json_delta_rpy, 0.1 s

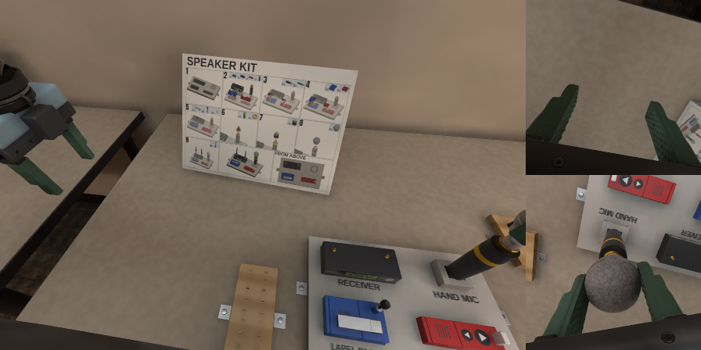R 396 -329 218, 0 -1 -100, -47 88 0, 49. L 415 360 212, 0 0 -100, 100 0 0, 69. Base. Camera 207 10 482, 66 9 -75, 13 -99 0

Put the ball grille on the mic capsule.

{"right": {"position": {"x": 0.0, "y": -0.4, "z": -1.7}, "grip": 0.35}}
